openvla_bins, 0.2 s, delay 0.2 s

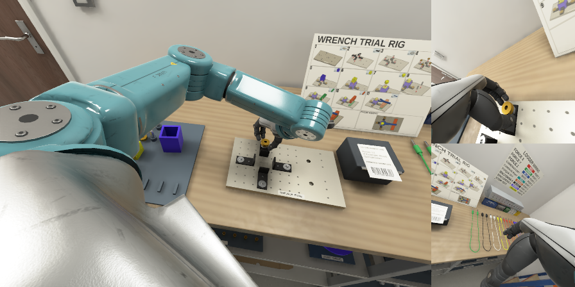R 548 96 145, 0 64 77, 76 -49 41, 96, tips 15 -12 123, 21 106 124, 4 106 125. L 160 -7 628, -3 62 79, 47 70 -53, 32, tips 16 -23 125, 24 -70 125, 7 -70 125. Base. Head 50 50. Camera 517, 0 -65 -76

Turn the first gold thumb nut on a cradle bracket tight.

128 128 128 128 128 128 255 128 128 128 128 128 128 128 128 128 128 128 128 128 131 132 54 128 128 128 128 129 128 128 130 128 128 128 128 128 128
